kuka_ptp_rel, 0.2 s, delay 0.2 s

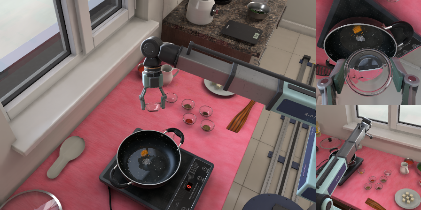R joints -9 97 140 166 24 -108 67, 743 196 263, -26 35 -90, -80 -60 -1, 65. Torso joints 663. Camera 415 871 1095, 28 -61 -74, -88 -47 6

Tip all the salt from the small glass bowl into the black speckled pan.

PTP_REL {A1 -1.55, A2 0.25, A3 -10.7, A4 -10.8, A5 -8.90, A6 6.12, A7 -7.10}
GRIP(55.7)
